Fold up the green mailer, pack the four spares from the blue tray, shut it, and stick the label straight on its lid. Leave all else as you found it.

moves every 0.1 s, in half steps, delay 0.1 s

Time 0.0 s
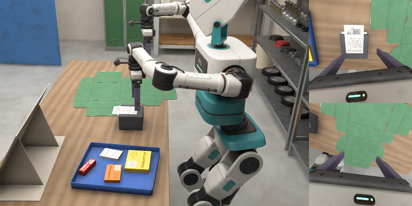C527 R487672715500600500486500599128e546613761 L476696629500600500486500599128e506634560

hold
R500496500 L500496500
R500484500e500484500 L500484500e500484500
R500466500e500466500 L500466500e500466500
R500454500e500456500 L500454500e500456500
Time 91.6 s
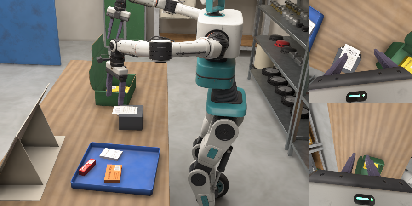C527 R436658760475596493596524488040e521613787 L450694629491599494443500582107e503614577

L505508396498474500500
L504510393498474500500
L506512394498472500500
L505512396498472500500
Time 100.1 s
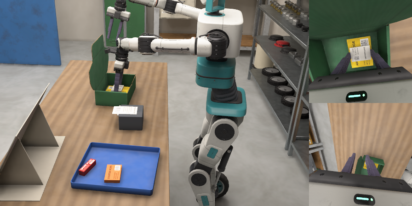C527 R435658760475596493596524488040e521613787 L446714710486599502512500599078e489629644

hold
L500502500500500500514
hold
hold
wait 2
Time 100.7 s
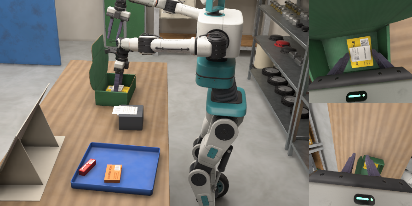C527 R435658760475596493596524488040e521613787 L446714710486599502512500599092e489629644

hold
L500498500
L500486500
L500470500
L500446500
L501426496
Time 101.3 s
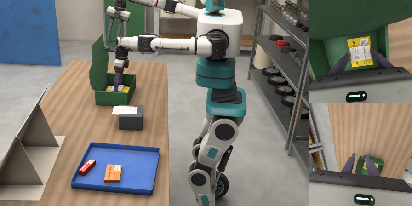C527 R435658760475596493596524488040e521613787 L446711710486599502513500599092e488627643

L502424472500492498500
L503436442501482496500
L504460416501476496500
L507484398501472496500
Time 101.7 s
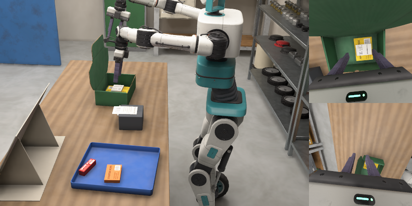C527 R436658760475596493596524488040e521613787 L446696704486599501506499600092e487618635

L508496392501470496500
L508500392501470496500
L506502392499472496500
L506502392498472498500
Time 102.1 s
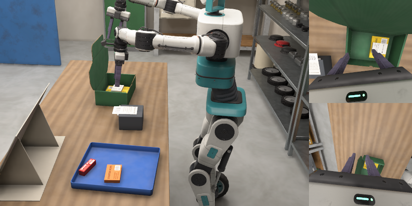C527 R435658760475596493596524488040e521613787 L448693681488599500484498599092e487615614

L508500392498470498500e525494417
L508500392501472496500e530494418
L506502392501472496500e534498422
L506504392498472498500e537500427
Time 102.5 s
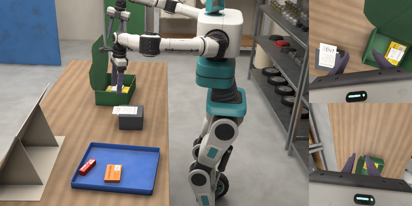C527 R435658760475596493596524488040e521613787 L449693657490599498463498593092e493614594

L506502392498474498500e541502431
L508502394498474498500e544506434
L508504394498474498500e545506440
L506506392498476500500e549506443
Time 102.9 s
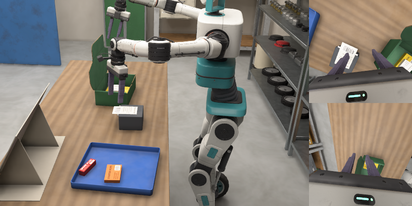C527 R435658760475596493596524488040e521613787 L451694633492600496445499583092e502614578

L506506392498476500500e548508449
L508506394498476500500
L508506394498476500500
L508508392498476500500
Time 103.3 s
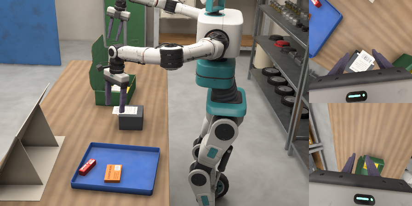C527 R435658760475596493596524488040e521613787 L452695610493600494430500572092e514616566

L508508394498474498500
L508508394498474500500
L506508394498474500500
L506508392498472500500
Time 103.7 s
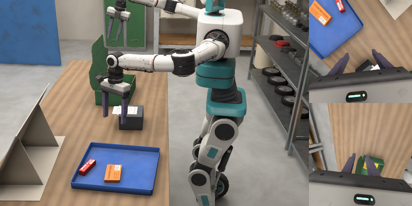C527 R435658760475596493596524488040e521613787 L454697586495600492418501557092e524619558

L508510394498472502500
L508510394496472501500
L508510394496470501500
L508510394498470500500
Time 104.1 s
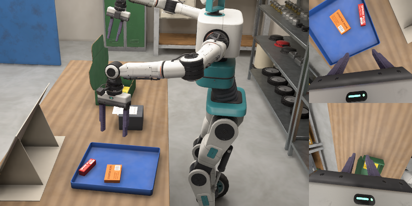C527 R436658760475596493596524488040e521613787 L456699562497599490407501538092e531621554

L508512392498470502500e504500501
L506512394496470501500e497496504
L507516400496472501500
L506524408496474501500
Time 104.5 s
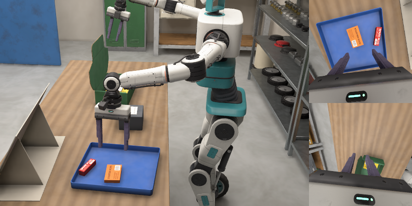C527 R435658760475596493596525488040e521613787 L457701538499599488401501515092e532622554

L504536434496482501500
L503544466498490502500
L500532488
hold
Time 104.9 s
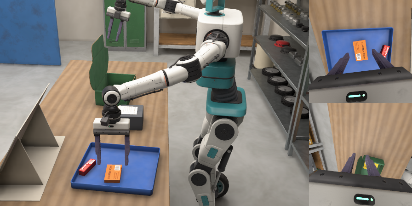C527 R435658760475596493596524488040e521613787 L459709524500599487400500501092e528624556

hold
hold
L500514500500500500482
L500528500
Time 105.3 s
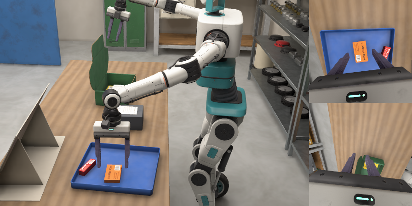C527 R435658760475596493596524488040e521613787 L458710524500599486400500501092e527624556

L502532500
L500530500
L500524500
L500516500
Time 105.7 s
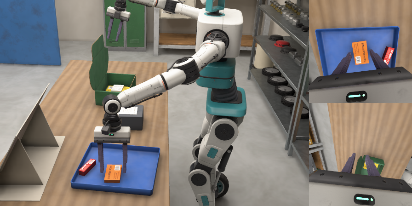C527 R435658760475596493596524488040e521613787 L459717524500599486400500501074e526626557

hold
L500502500
hold
hold
L500500500500500500477
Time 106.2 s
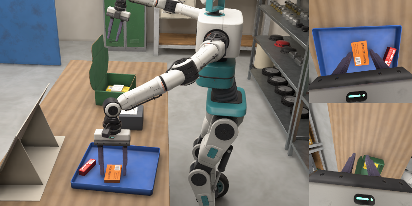C527 R435658760475596493596524488040e521613787 L459719524500599486400500501074e525627557

hold
hold
hold
hold
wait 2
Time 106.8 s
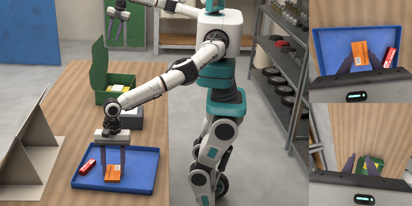C527 R435658760475596493596524488040e521613787 L459719524500599486400500501056e525627557

L500500500500500500492
L500498500
L500488500
L500472502
L499452510500502500500
L498438526500508500500
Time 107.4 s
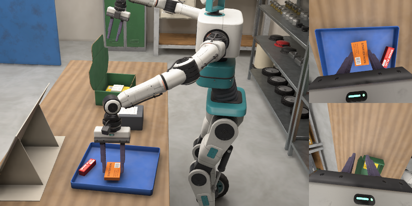C527 R435658760475596493596524488040e521613787 L459715524500599486400500501056e526626557

L496444556502518498500
L493460586503528496500
L491472602503534496500
L490480606502534498500
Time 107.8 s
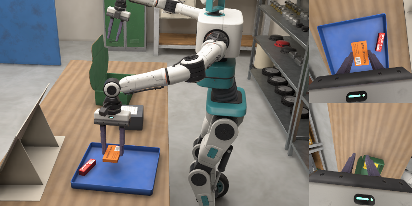C527 R436658760475596493596524488040e521613787 L457704538498599487402501517056e531623554

Re502500500 L490482608504534499500e496488501
L492482610504534499500
L490482610504534499500
L490484608502532498500
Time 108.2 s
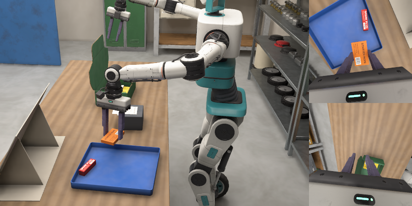C527 R436658760475596493596524488040e521613787 L455699562496599489409501542056e531621554

L490484608502532498500
L492486608502530498500
L490486608504530499500
L490488608504530501500e457486528
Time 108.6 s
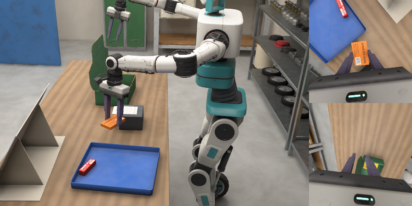C527 R435658760475596493596524488040e521613787 L453696586495599491422501563056e525619558

L490488610502528500500e455480534
L490488610502528500500
L490490608502528500500
L490490608502528502500
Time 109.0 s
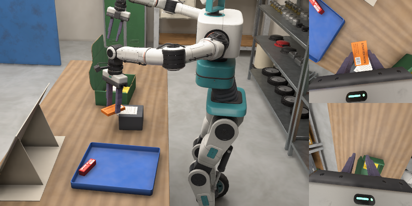C527 R435658760475596493596524488040e521613787 L451694610493600494438500578056e514616565

L490492608502528502500
L490494610502530502500
L490496610500532500500
L490496610500532502500e453486572
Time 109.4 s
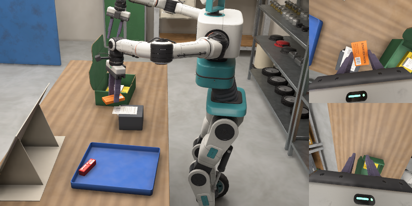C527 R435658760475596493596524488040e521613787 L449692634491600496457500590056e503614577

L490498608502534502500
L490498608502534502500
L490500608500534502500
L490500608499536504500
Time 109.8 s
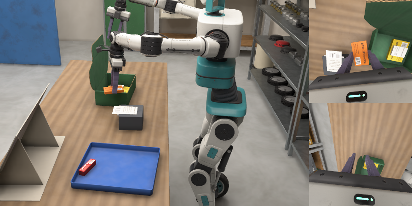C527 R435658760475596493596524488040e521613787 L447692658490599498481500598056e493613593

L490500606501534504500
L492504598501532504500
L493512576499526504500
L494518552499516504500
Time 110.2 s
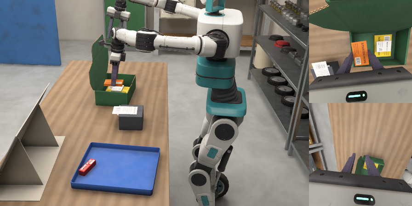C527 R435658760475596493596524488040e521613787 L445692680487599501507500600056e488614612

L496514526502508502500
hold
L500500498
hold
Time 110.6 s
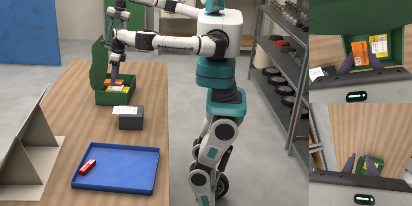C527 R435658760475596493596524488040e521613787 L444695685486599502512500599056e487616618

L500504500
L498522500
L496544501
L494562501
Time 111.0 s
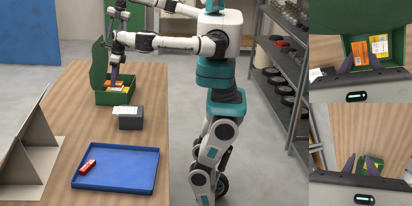C527 R436658760475596493596524488040e521613787 L444698685486599502512500599056e487617618

L496572501
L498572500
L500564500
L500546500
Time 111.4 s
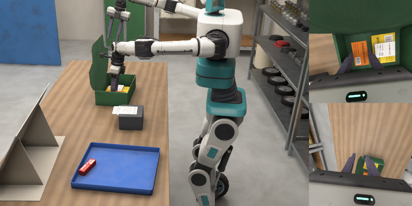C527 R435658760475596493596524488040e521613787 L443713685486599502512500599056e486625620

L500530500
L500514500
hold
L500500500
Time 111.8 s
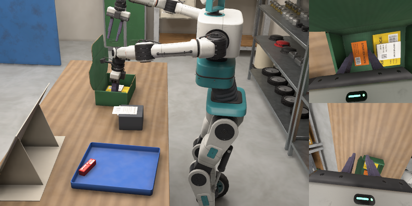C527 R435658760475596493596524488040e521613787 L443719685486599502512500599056e486629621

hold
L500500500500500500518
hold
hold
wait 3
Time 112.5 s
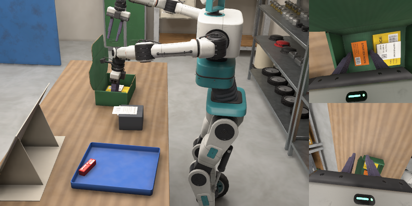C527 R435658760475596493596524488040e521613787 L443719685486599502512500599074e486629621

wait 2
L500498500
L500482500
L500462500e499472496
L500436500
L499418496
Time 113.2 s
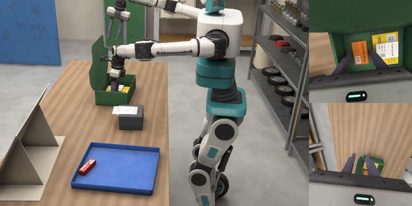C527 R435658760475596493596524488040e521613787 L443715685486599502512500599074e486626620

L499410480498496500500
L498416459498488500500
L494446428496480499500
L495480400494472499500
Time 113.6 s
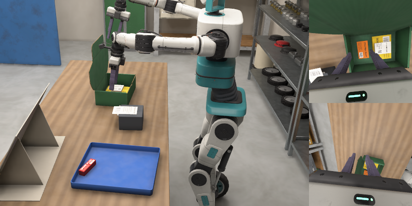C527 R435658760475596493596524488040e521613787 L443696681485599501508501600074e487616615

L492496388494470501500
L493500386496470501500
L492502388496472501500
L492504388494472501500e528494437
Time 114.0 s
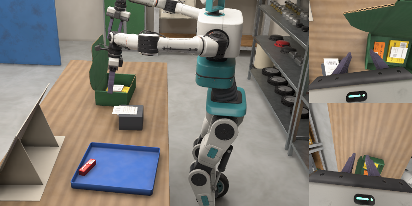C527 R435658760475596493596524488040e521613787 L441694657485599494486504599074e491614599

L494506390493472503500e529496442
L494506390495474503500e531502442
L492508388495476503500e532500446
L492510388495476503500e534506448
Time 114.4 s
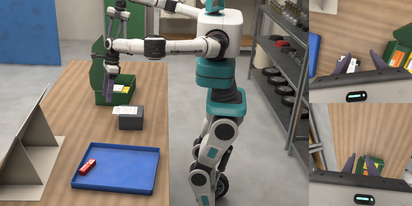C527 R435658760475596493596524488040e521613787 L440695633485598488466507594074e498614585

L492510390495476503500e533510452
L492510390495478503500e532506458
L492512390495478505500
L492510390495478505500
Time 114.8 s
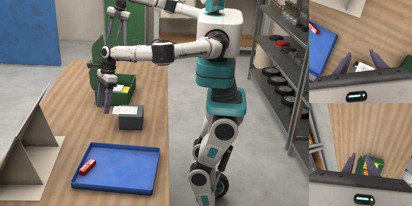C527 R435658760475596493596524488040e521613787 L438697608485597482450508586074e505615574

L494510390495476505500
L492510390495476507500
L492508390495476507500
L492506388495474507500
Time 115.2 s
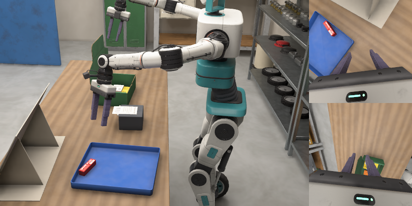C527 R435658760475596493596524488040e521613787 L436699584484596477435508575074e512618567

L492506390495474507500
L492506390495474509500
L492504390495474509500e513500492
L494504388494474511500
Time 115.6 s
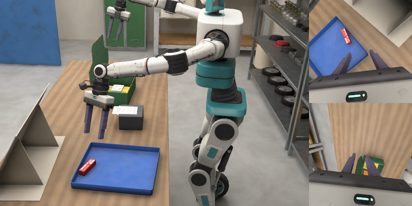C527 R435658760475596493596524488040e521613787 L435701559484594470421506561074e517620563

L491510396494474511500
L494520406495476509500
L493532436497484508500
L497540467497492504500
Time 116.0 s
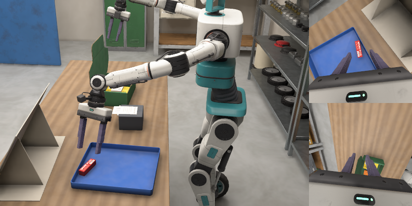C527 R435658760475596493596524488040e521613787 L433703536484592464410502544074e517622563

L499528490
L498510500500500502500
hold
hold
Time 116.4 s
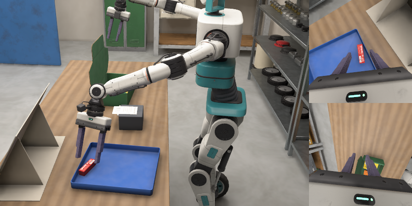C527 R435658760475596493596524488040e521613787 L433709532484591463409500541074e515624564

L500500500500500500460
L500500500500500500460
L500500500500500500460
L500500500500500500460
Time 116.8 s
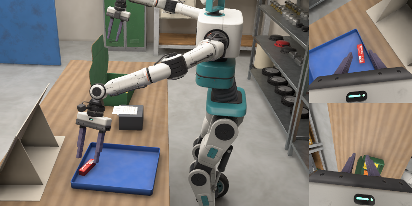C527 R435658760475596493596524488040e521613787 L433709532483591463409500541055e515624564

L500500500500500500460
L500500500500500500466
hold
hold
